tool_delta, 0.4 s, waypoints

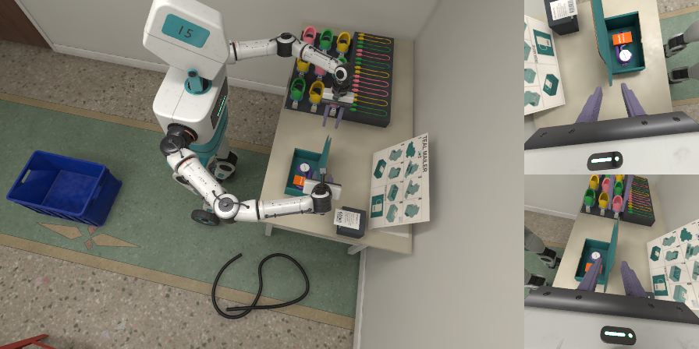R 267 1073 486, 22 70 67, 97 -7 -24, 45. L 340 1131 774, -3 95 -31, -97 5 24, 45. Base. Camera 2159, 2 91 42, 100 -2 0

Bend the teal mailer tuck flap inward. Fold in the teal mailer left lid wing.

R497504583500500500500 L503497582500499500500 B500500500
